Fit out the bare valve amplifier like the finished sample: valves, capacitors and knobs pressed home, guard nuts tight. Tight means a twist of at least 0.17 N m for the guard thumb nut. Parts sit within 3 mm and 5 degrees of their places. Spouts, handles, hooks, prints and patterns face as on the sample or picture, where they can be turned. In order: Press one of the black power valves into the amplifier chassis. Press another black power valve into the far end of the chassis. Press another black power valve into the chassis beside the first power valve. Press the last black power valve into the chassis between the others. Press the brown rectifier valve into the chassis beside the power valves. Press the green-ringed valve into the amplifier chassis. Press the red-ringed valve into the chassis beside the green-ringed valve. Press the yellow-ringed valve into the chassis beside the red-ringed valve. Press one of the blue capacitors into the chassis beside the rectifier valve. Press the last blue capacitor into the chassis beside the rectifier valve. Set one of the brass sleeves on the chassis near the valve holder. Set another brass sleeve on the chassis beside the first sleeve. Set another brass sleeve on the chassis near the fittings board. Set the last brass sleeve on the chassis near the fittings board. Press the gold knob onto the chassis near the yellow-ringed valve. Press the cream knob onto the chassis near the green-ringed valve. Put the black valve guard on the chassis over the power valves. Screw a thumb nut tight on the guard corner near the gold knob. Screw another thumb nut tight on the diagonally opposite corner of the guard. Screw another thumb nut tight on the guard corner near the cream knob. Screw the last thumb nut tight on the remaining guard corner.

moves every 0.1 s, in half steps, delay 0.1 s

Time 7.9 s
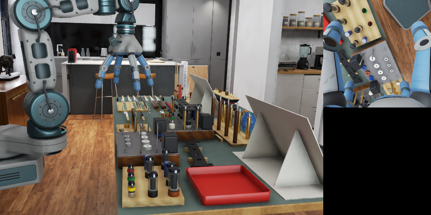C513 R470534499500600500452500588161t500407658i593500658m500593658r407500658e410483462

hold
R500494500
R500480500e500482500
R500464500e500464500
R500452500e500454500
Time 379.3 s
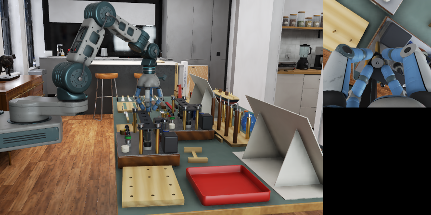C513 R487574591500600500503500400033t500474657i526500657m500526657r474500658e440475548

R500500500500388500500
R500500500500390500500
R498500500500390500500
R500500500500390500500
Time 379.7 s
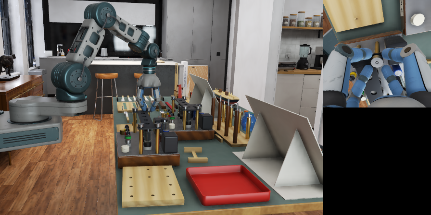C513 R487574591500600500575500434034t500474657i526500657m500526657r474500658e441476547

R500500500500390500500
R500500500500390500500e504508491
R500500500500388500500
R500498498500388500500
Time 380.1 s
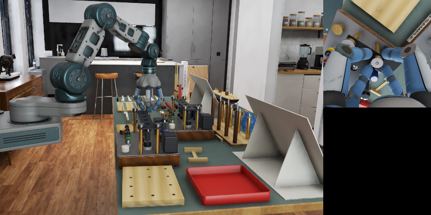C513 R486574592500600500600500509034t500474657i526500657m500526657r474500658e441477545

R500500500500390500500
R500500502500390500500
R500500500500390500500
R500500500500390500500
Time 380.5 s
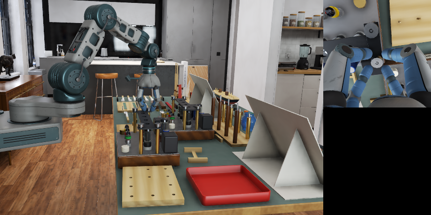C513 R486574592500600500562500579034t500474657i526500657m500526657r474500658e442477544

R500500500500390500500
R500500500500388500500
R500500500500388500500
R500500500500390500500e500508492
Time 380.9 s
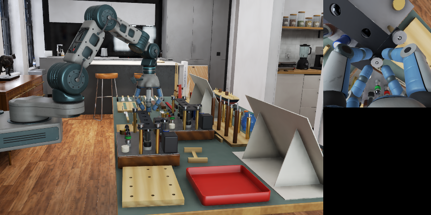C513 R487574591500600500485500599034t500474657i526500657m500526657r474500658e442478544

R500498500500390498500
R500498500500390498500
R500500500500390500500
R500502500498390500500
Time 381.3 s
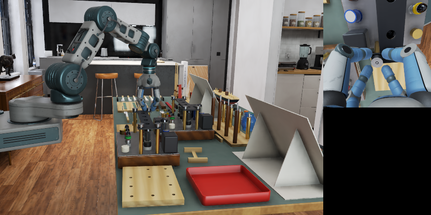C513 R487574591500600500418500558034t500474657i526500657m500526657r474500658e442479543

R500500500500388500500
R500500500500388500500
R500502500500396500500
R500502500500436498500
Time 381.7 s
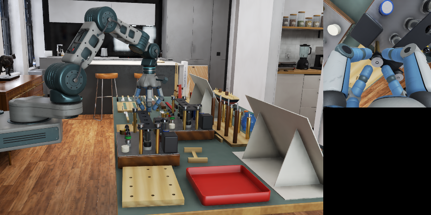C513 R487574591500600500402500480034t500474657i526500657m500526657r474500658e442480543

R500500500500476498500
hold
hold
Rt500505500i496500500m500495500r505500500
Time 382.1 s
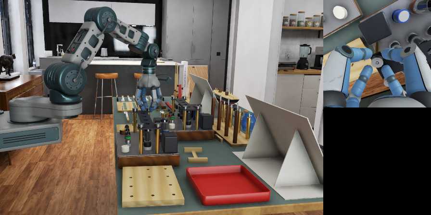C513 R487574592500600500412500452034t500474657i526500657m500526657r474500658e442480543

hold
Rt500505500i496500500m500495500r505500500
Rt500505500i496500500m500495500r505500500
Rt500505500i496500500m500495500r505500500
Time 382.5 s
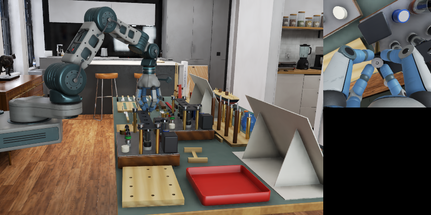C513 R487574591500600500412500453024t500479657i522500657m500522658r478500658e442480542

Rt500499500i496500500m500499500r501500500
Rt500505497i493500497m500492496r508500496
Rt500514492i480500489m500478488r521500488
Rt500521489i471500482m500469481r531500481
hold
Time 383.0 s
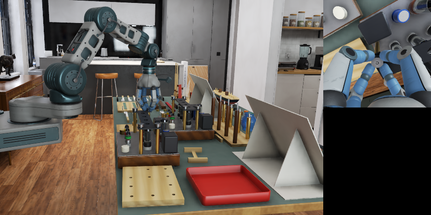C513 R487574591500600500412500453020t500481657i520500657m500520657r481500657e442480543

Rm500471482r529500482
hold
Rt500519489i472500482m500470481r529500481
hold
Rt500520489i470500481m500469480r531500480
